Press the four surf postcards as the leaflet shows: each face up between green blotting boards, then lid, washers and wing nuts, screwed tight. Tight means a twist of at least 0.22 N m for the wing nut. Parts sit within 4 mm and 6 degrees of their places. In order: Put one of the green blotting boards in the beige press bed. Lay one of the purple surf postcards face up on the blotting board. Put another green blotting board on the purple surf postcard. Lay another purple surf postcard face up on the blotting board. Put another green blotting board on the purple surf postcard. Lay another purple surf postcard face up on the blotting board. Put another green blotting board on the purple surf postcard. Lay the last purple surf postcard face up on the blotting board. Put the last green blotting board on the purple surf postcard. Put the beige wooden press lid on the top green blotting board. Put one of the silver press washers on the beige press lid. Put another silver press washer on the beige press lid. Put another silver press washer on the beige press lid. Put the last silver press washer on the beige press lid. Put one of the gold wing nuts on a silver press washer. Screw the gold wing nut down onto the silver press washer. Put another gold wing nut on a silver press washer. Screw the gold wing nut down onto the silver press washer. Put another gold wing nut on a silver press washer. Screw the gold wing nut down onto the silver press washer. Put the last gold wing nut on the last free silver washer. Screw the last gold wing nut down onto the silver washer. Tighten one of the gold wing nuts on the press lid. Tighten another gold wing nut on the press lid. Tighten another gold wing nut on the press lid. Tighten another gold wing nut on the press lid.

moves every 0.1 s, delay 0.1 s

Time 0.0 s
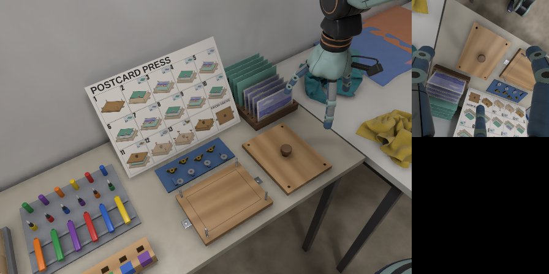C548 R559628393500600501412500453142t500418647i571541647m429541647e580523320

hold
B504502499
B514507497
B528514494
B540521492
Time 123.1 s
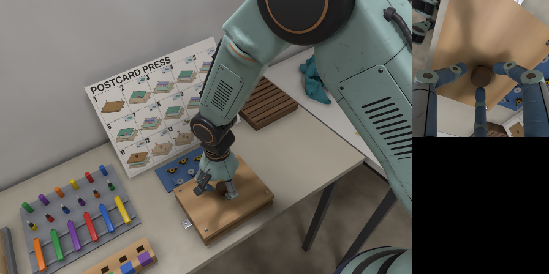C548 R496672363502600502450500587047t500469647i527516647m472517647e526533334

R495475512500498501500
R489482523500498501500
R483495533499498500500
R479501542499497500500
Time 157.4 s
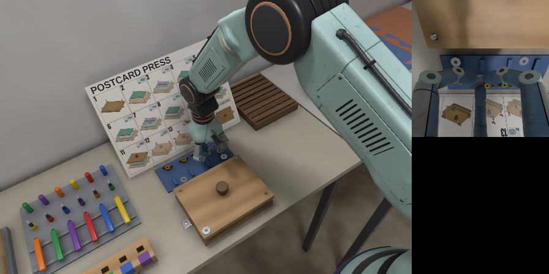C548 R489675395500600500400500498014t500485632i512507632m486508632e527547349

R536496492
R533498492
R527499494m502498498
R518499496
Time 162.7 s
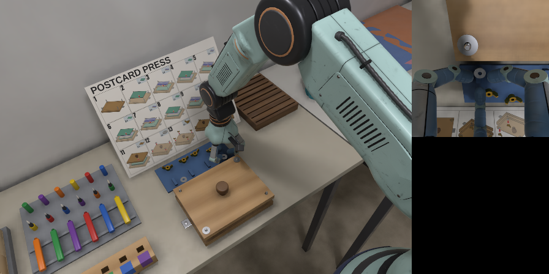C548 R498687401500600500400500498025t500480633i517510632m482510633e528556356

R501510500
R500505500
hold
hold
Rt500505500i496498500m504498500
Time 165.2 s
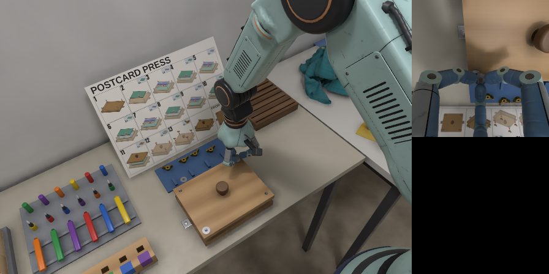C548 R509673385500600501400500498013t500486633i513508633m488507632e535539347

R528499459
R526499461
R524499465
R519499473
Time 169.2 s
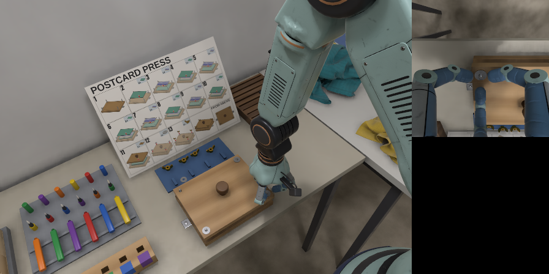C548 R525677361500600500400500498025t500479633i518510633m482510633e539531342

R483479505
R471487510
R459495515
R452499518
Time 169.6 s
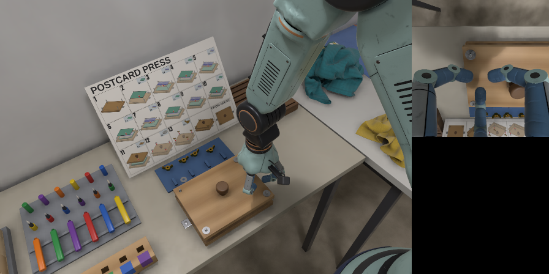C548 R516669364500600500400500498025t500479633i518510633m482510633e539527336

R448500518
R448500518
R448500518
R449501518
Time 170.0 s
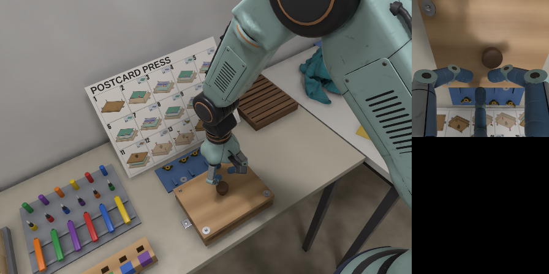C548 R494669372501600500400501498025t500479633i518510633m482510633e529533337

R449501519
R452501517
R460506514
R471514510
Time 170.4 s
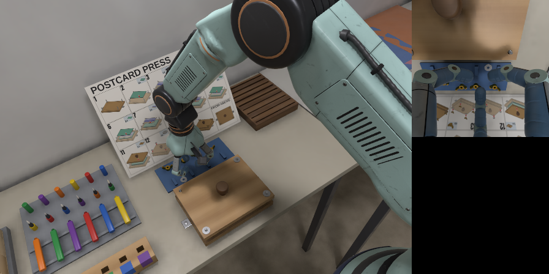C548 R473669380501600500400501498025t500479633i518510633m482510633e519544339

R484526506
R494533503
R499528501
R500518500
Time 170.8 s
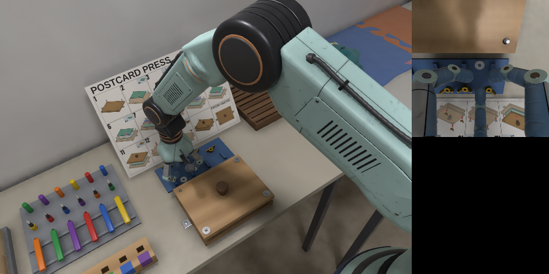C548 R467681382501600500400501498025t500479633i518510633m482510633e513556342

R500508500
R500503500
hold
hold
R502505500
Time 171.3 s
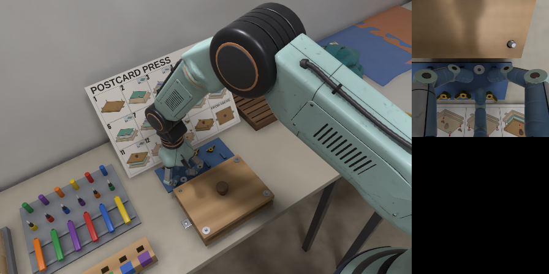C548 R466684383500600500400500498025t500479633i518510633m482510633e512559343

R503511500
R503514501
R502514501
R501512500
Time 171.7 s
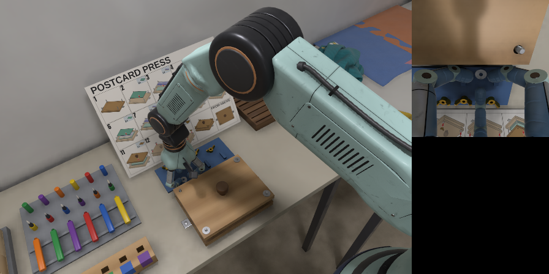C548 R468688383500600500400500498025t500479633i518510633m482510633e512561344

R500509500
R500505500
hold
hold
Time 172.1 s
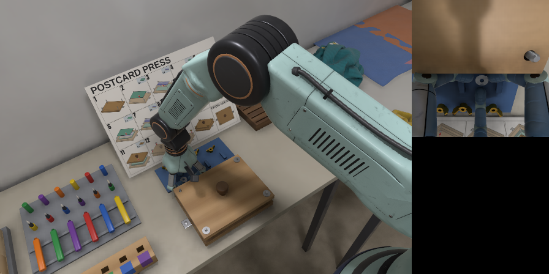C548 R468692383500600500400500498025t500480633i518510633m483510633e511564345

Rt500505500i495498500m504497500
hold
Rt500505500m504497500
Rt500504500i496498500m504498500
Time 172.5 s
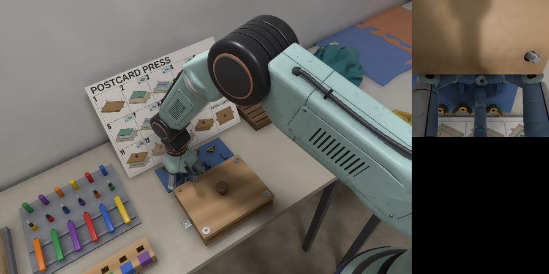C548 R468692383500600500400500498017t500484633i514508633m486508632e511564345

Rt500504500i496498500m504498500
Rt500499500i499500500m501500500
Rt500501498i497498497m503499497
Rt500503497i495497496m505498496
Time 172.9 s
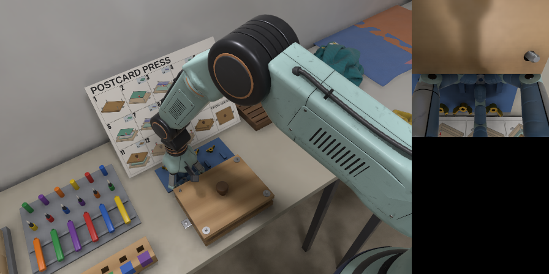C548 R468692383500600500400500498014t500485633i513508633m487507633e511564345

R500499500t500503498
R500496500
R500491500i495498497
R500486500
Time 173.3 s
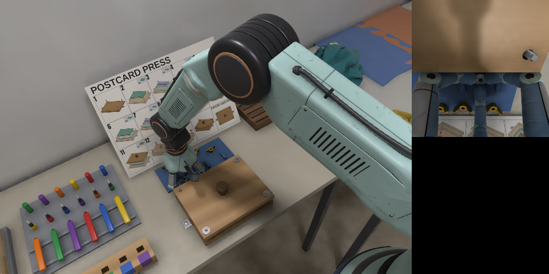C548 R468691383500600500400500498014t500485632i513507632m487507632e511563345

R500478500
R500470499
R500467494
R499472486
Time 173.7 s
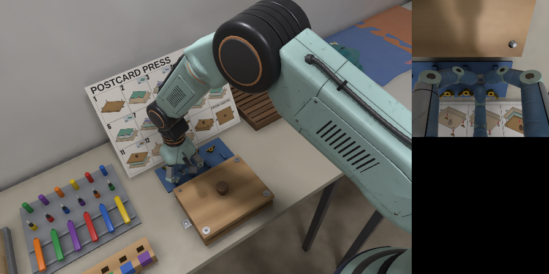C548 R468680382500600500400500498014t500485632i513507632m487507632e513556343

R498481476
R497490467
R497496468
R498499476
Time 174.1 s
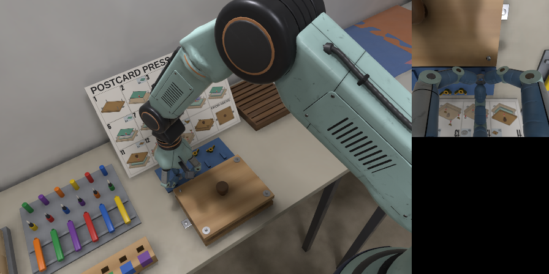C548 R467673371500600500400500498014t500485632i513507632m487507632e514547336

R500499488
R500500496
R500500499
hold
hold
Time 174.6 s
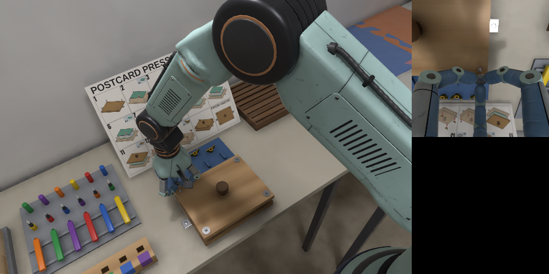C548 R466673366500600500400500498014t500485632i513507632m487507632e514545333

R501505499m504497498
R502510498
R502512499
R501511500
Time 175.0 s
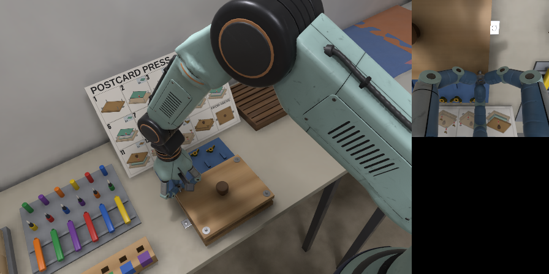C548 R467676366500600500400500498014t500485632i513508632m487507633e513546334

R500509501t500502499i497498498m503499498
R499506502
R499504501
R500503500
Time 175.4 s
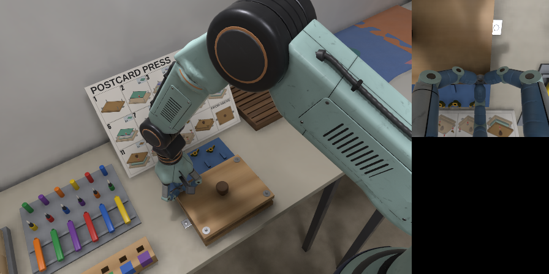C548 R467679366500600500400500498014t500485632i513507632m487507633e512549335

R500502500
R500503500
hold
Rm504498498
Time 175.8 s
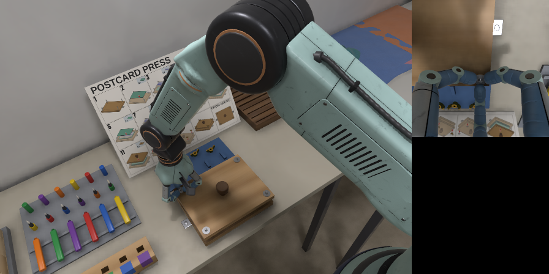C548 R467680366500600500400500498014t500485632i513507632m487507633e511549335

hold
hold
Rt500501500i498499499m502499499
Rt500500499i499500500m500500499
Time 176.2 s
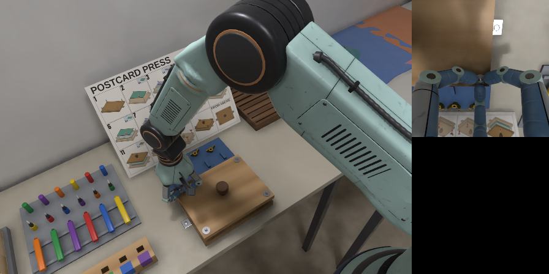C548 R467680366500600500400500498014t500485633i513507632m487507633e511549335

Rt500498500i502501500m498501500
Rt500495500i504502500m496502500
Ri504503500m495503500
Ri503502500
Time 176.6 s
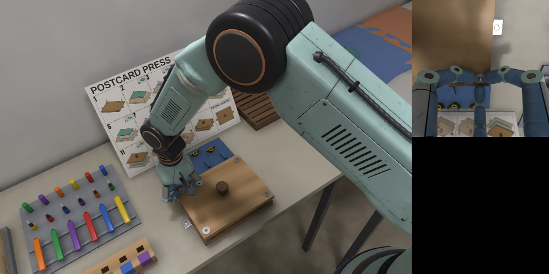C548 R467680366500600500400500498019t500482633i515509632m485508633e511549335

hold
Rt500499500
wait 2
R500498500
R500493500
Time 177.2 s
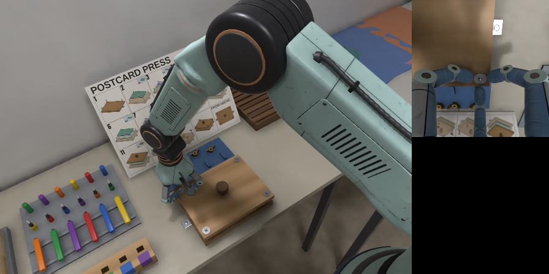C548 R467680366500600500400500498025t500479633i517510632m482510632e511549335

R500488499
R500483499
R501482500
R500486500
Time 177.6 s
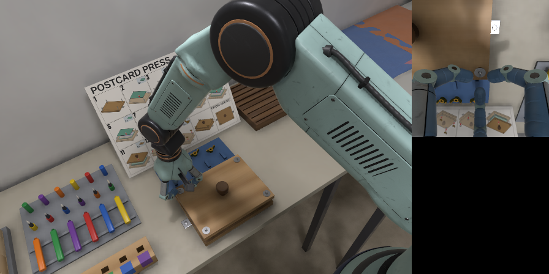C548 R467673366500600500400500498025t500479633i517510632m482510632e514545333

R500493500
hold
R500499501
hold
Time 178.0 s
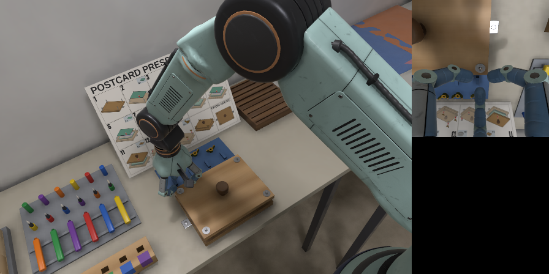C548 R467671366500600500400500498025t500479633i517510632m482510632e514543333

R500500500
Rt500498502i502501502m498502502
Rt500485511i514508511m487508511
Rt500465516i533519517m468519517
Rt500448511i546526511m455526511
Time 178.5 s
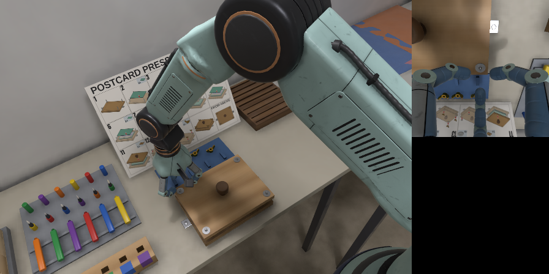C548 R467671366500600500400500498043t500470640i525515640m474515640e514543333

Rt500457503i539523503m461523503
Rt500473497i523514497
hold
Rm497502499
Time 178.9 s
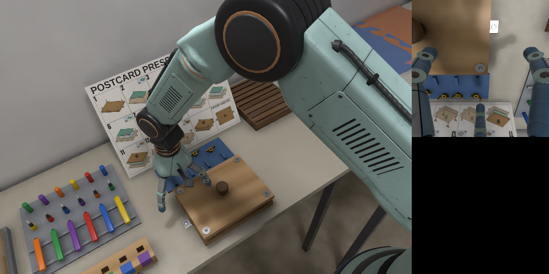C548 R467671366500600500400500498142t500419647i570541647m430540647e514544333

Rt500499500
R501500502500503500500t500513501i490494500m510494500
R502500505500508500500t500514500m510494499
R504500509500511500500i491494499m508495499
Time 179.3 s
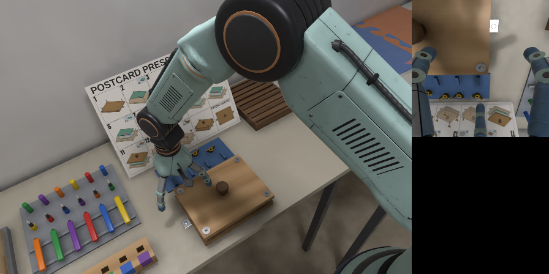C548 R467671367500600500400500502133t500425648i565538647m435537648e514544333

R506500513500512500500t500506499i492495499m508495499
R508500517500512500500t500505500i491494500m510494500
R510501521500511500500t500505500i490494500m510494500
R512501525500511500500t500506500i489494500m510494500
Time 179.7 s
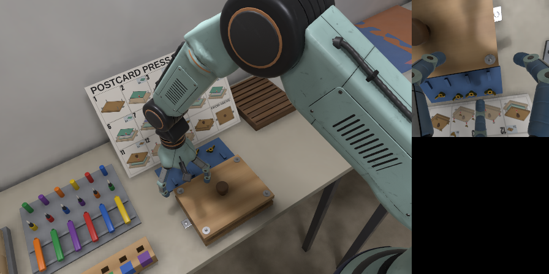C548 R470671373500600500402500519109t500435647i553531647m447531647e516544336

R513500528500512500500t500507500i490494500m510494500
R514500530500512500500t500508500i490494500m510494500
R514500530501512500500t500508500i490494500m510494500
R514501530501512500500t500508500i490494500m510494500
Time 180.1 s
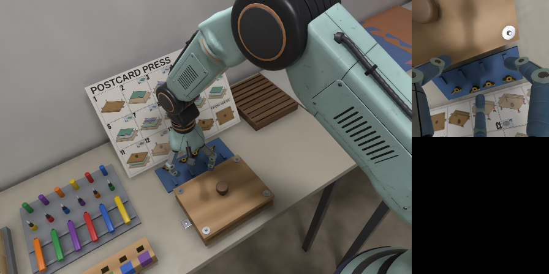C548 R476671385500600499407500536085t500444647i541524647m458524647e519547342

R514500530500512500500t500509500i490494500m511494500
R515500531500512500500t500510500i489494500m511494500
R514501530500511500500t500512500i489494500m511494500
R512501526501512500500t500512500i489494500m511494500
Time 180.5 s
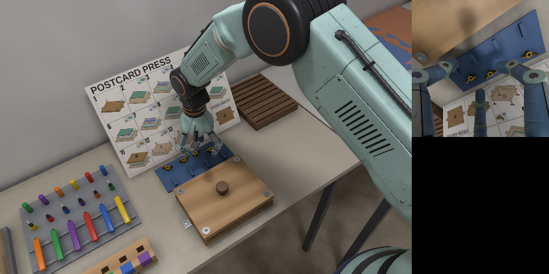C548 R483671400500600499416500554054t500458647i527516647m472516647e524551350

R510502522501512500500t500512500i495497500m505497500
R508502517500512500500t500512500i496498500m504498500
R506503513500512500500t500509500i499499500
R504504509500512499500t500507497i487493495m513493495
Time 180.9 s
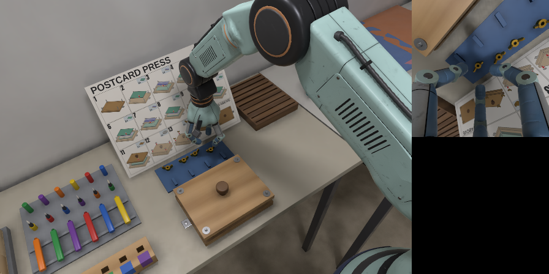C548 R487672407500600500426500567036t500471647i521512647m478512647e526554353

R503505505500512499500t500504500i499499500m501499500
R501507502501509500500t500509497i490494495m511494495
R500510501t500501501i505503502m495503502
R500511500t500499501
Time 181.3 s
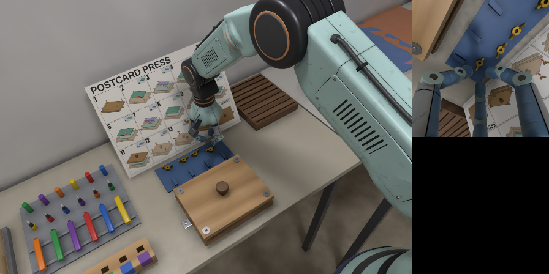C548 R488675409500600500437500577018t500480645i514508644m487508644e526557355

R500512500
R500508500
R500504500
hold
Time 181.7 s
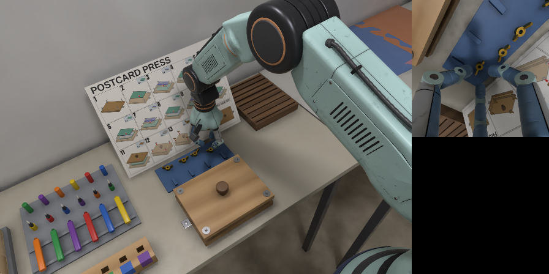C548 R488679409500600500437500577029t500477646i520511646m480511647e526559356

hold
hold
R500504499
R500509499
R501513500
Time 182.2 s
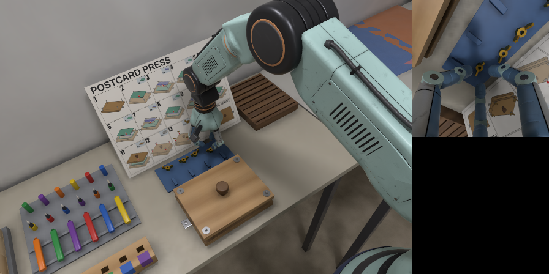C548 R488680409500600500437500577030t500477646i520511647m480512647e526560356

R501514501
R500513500
R500512499
R500509500
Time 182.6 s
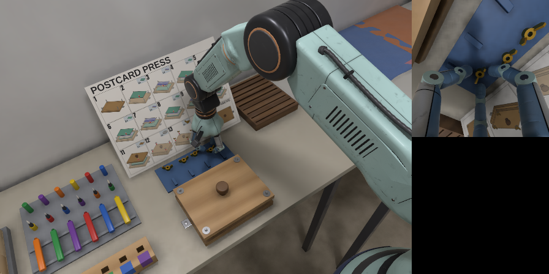C548 R488687409500600500437500577030t500477646i520511647m480512647e525564357

R500507500
R500504500
hold
hold
Rt500504500i496498500m504498500
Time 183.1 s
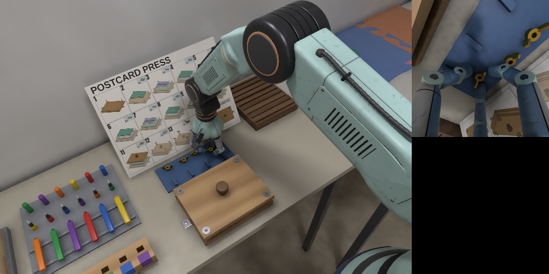C548 R488688409500600501437500577029t500477646i520511646m480511646e524565358

hold
Rt500505500
Rt500504500i496498500m504498500
Rt500504500i496498500m504498500
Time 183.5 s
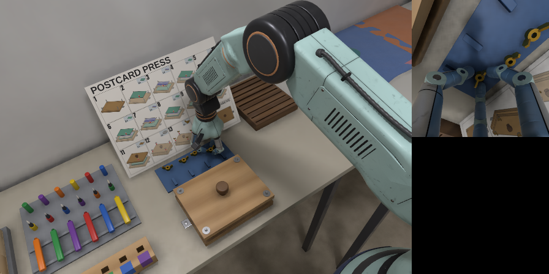C548 R488688409500600501437500577022t500481646i516509646m483510646e524565358

Rt500504500m504498500
Rt500504500i496498500m504498500
Rt500499500i496498500m504498500
Rt500499500i496497500m504497500
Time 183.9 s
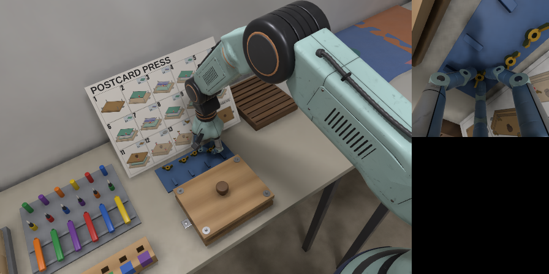C548 R488688409500600500437500577014t500485647i512508647m487508647e524565358

R500503500t500502499i499499499m502498499
Rt500506498i498499498m503498498
hold
R500500500t500504499i498498499
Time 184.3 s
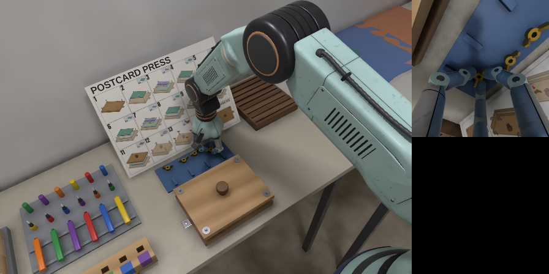C548 R488688409500600500437500577012t500485646i511507646m488508646e524565358

R499496500m503497498
R499490500
R500484500
R501477499500496500500
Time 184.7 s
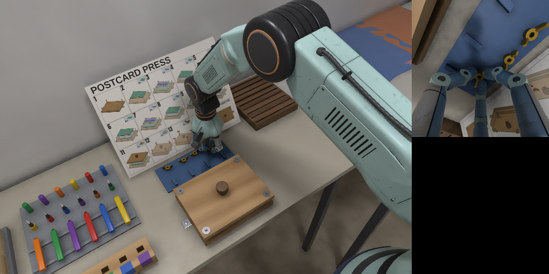C548 R488685409500600500437500577012t500485647i511507646m489508646e525562357

R502471498499489500500t500504498m502496499
R505471494499484500500
R511478486500482500500
R518486476500482500500
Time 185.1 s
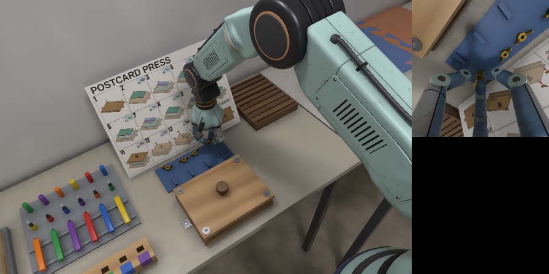C548 R489675408500600500426500568012t500485647i511507646m488507646e527555354

R525493468500482500500
R529496463500482500500
R531497461499482499500
R531497461499483499500
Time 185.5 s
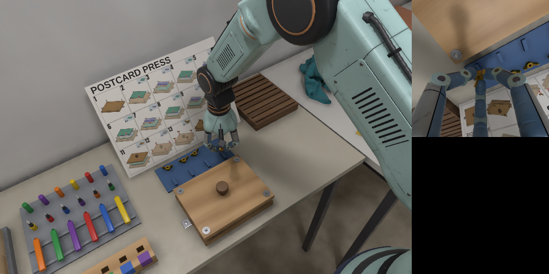C548 R499671395499600501411499545012t500485647i511507646m488507647e532542348

R531497461499483500500
R531497460500482500500
R531497460500482499500
R529497463499482499500
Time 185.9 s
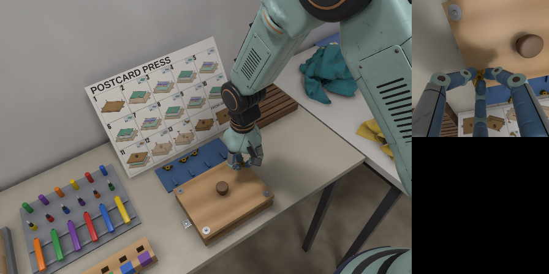C548 R514669375499600501401499516012t500485647i511507646m488507647e539529340

R526497467499482499500
R521498474499483500500
R514499482499482500500
R507500491500486499500
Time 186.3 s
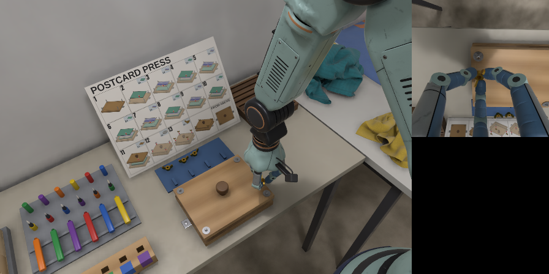C548 R523668363499600500400500493012t500485647i511507646m488507647e542525336

R502500497500494499500
hold
hold
R501506500500500499500
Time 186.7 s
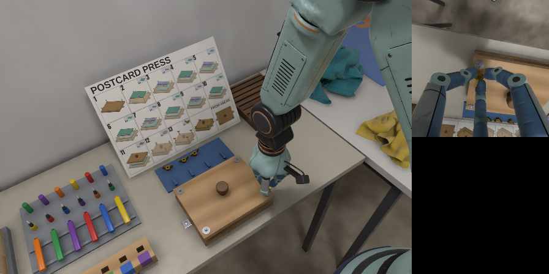C548 R525668361500600500402500480012t500485647i511507646m488507647e543524335

R501512499501500499500
R501514499501500499500
R500512499501500499500
R499509500
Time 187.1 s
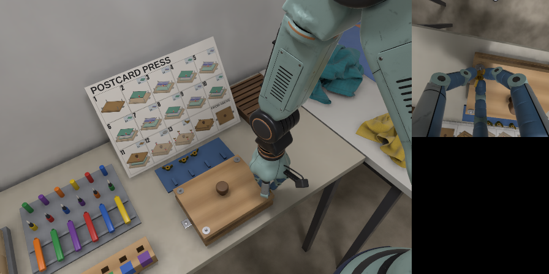C548 R525672360501600501402502480012t500485647i511507646m488507647e540527338

R499506501
R500504501
R500503501501504500500
R500501500500523500500
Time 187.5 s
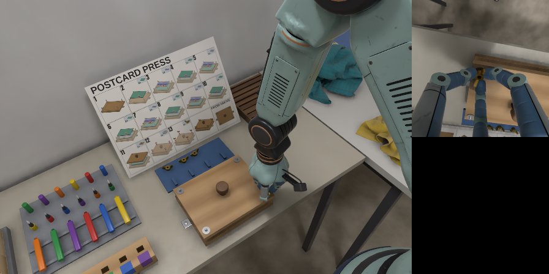C548 R525675361502600502402502480012t500485647i511507646m488507647e539529340

R500500500500544501500
R501501501500554501500
R501500501500555501500
R501500501500556501500t500504498i499499499m502494498
